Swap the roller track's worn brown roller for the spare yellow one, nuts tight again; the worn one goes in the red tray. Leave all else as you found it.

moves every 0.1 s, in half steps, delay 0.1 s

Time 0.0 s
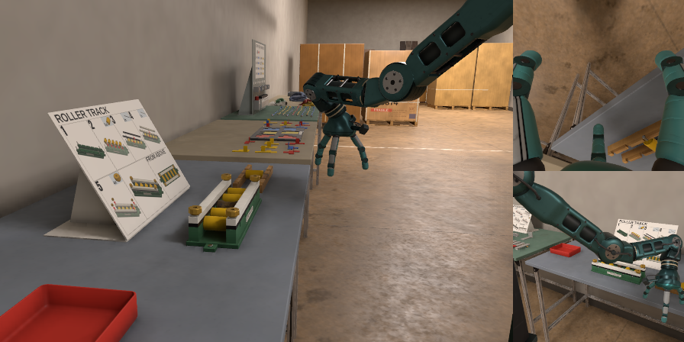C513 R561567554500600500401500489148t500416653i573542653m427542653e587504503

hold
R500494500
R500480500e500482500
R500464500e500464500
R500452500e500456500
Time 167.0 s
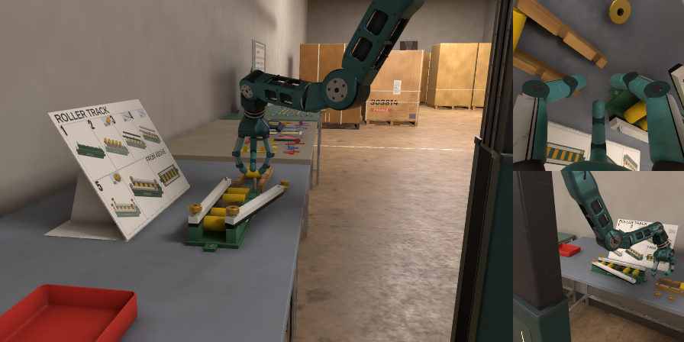C513 R495566541498599487500487401037t500473652i523513652m477513652e551508492

R432504441490518498500
R450514448490516500500
R470524459492510500500
R483528471496506500500
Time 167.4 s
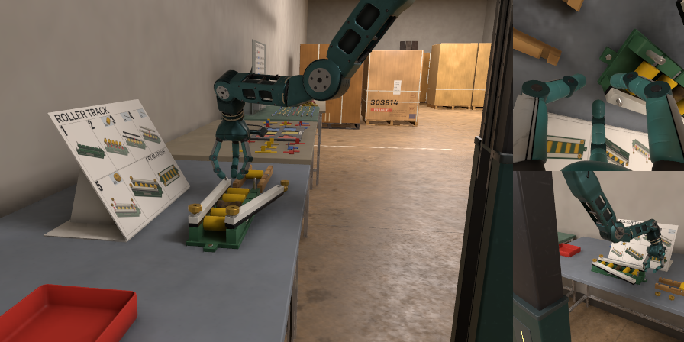C513 R482568529497598481487480403037t500473652i523513652m477513652e540503492

R493526480
R499518488
R500510494
hold
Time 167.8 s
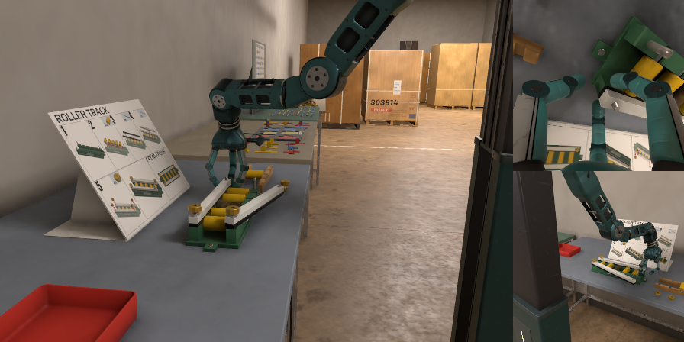C513 R481573525497598480486480403037t500473652i523513652m477513652e538502491

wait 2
Rt500504500i496498500m504498500
Rt500509500i491495500m508495500
Rt500511500i490494500m510494500
Rt500511500i490494500m510494500
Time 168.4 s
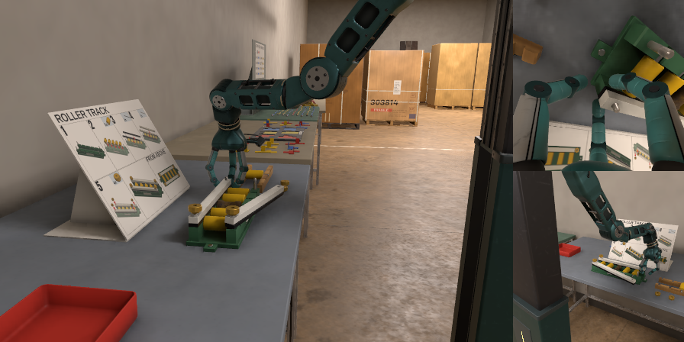C513 R481573525497598480486480403030t500477652i520512653m480512652e538502491

Rt500500499i497498498m502499498
Rt500503497i489494493m510494493
Rt500510493i480489486m519489487
Rt500516490i474485481m526485482
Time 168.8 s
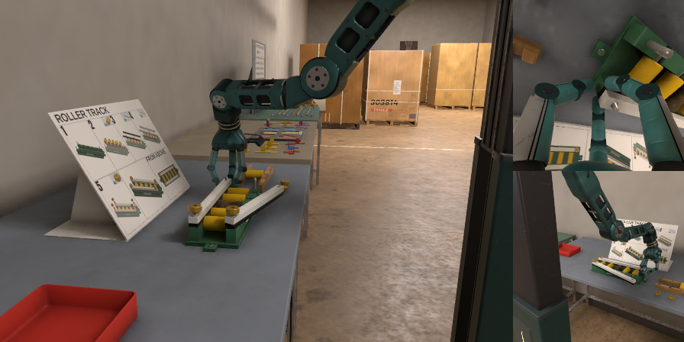C513 R481573525497598480486479403019t500484651i516509653m483510652e538502491

Rt500512493
Rt500505497
Rt500500501i476486483
hold
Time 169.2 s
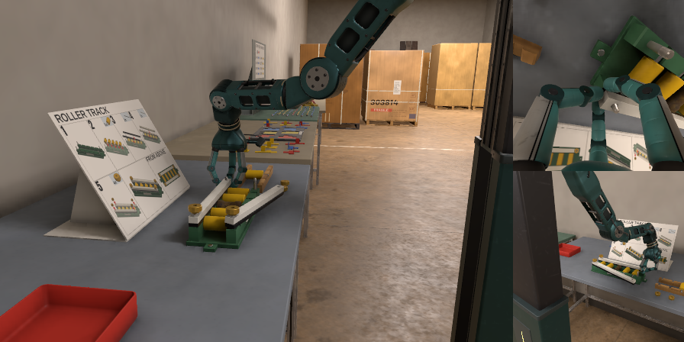C513 R481573525497598480486480403008t500498643i514508651m484509651e538502490

R500496502
R500494502t500501499
R500490502502500500500
R500484500504500498500
R500480500508500498500
